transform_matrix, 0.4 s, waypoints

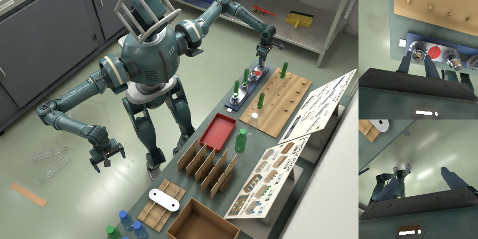R 356 -419 199, 0 0 -100, 0 -100 0, 110. L 197 612 83, -1 0 -100, 34 -94 0, 34. Base. Camera 1091 -471 1350, -52 29 -80, 55 83 -6
right matrix: 1.000 -0.001 0.000 0.356 -0.001 -1.000 0.001 -0.419 0.000 -0.001 -1.000 0.199; gripper: 0.110
left matrix: 0.939 0.343 -0.008 0.197 0.343 -0.939 0.000 0.612 -0.007 -0.002 -1.000 0.083; gripper: 0.034
base: 0.000 0.000 0.000

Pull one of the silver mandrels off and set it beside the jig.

left matrix: 0.939 0.343 -0.008 0.197 0.343 -0.939 0.001 0.612 -0.007 -0.004 -1.000 0.082; gripper: 0.009
